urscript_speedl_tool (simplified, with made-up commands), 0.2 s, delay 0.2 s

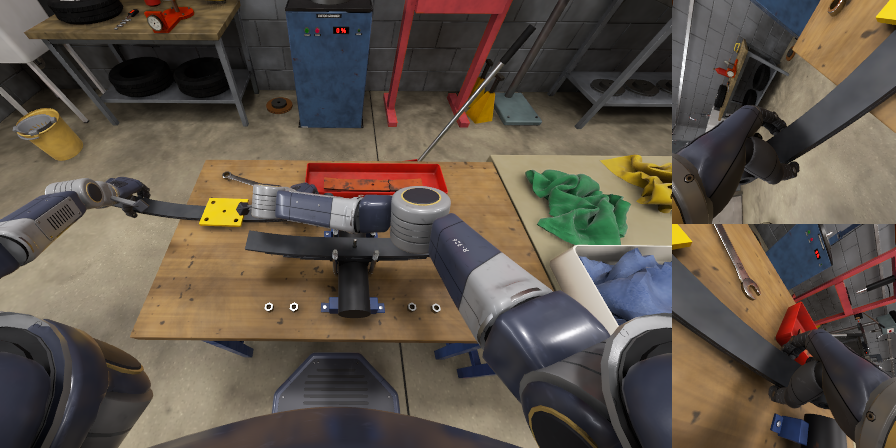R -82 608 452, 34 94 3, 3 -4 100, 45, tips 15 16 124, 24 77 126, 6 76 125, -10 40 66, -21 39 60. L -601 608 473, -33 94 6, -6 4 -100, 44, tips 15 -16 124, 24 -77 126, 7 -75 126, -10 -40 66, -22 -39 60. Base. Head 0 56. Camera 643, 0 83 56, 100 0 0

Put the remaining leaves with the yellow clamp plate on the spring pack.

right: speedl(in_tool([0.000, 0.000, 0.000, 0.00, 0.00, 0.00]), a=5)
right: rq_move(214)
right: set_thumb([0.009, 0.106, -0.030])
right: set_index([-0.007, -0.043, -0.011])
right: set_middle([0.000, -0.054, -0.015])
right: set_ring([0.000, -0.002, -0.012])
right: set_little([0.001, 0.003, -0.013])
left: speedl(in_tool([0.000, 0.000, 0.000, 0.00, 0.00, 0.00]), a=5)
left: rq_move(220)
left: set_thumb([0.007, -0.099, -0.027])
left: set_index([-0.007, 0.040, -0.009])
left: set_middle([-0.005, 0.056, -0.015])
left: set_ring([0.000, 0.000, -0.014])
left: set_little([0.004, -0.005, -0.010])
set_base([0.000, 0.000, 0.00])
set_head([0.00, 0.00])
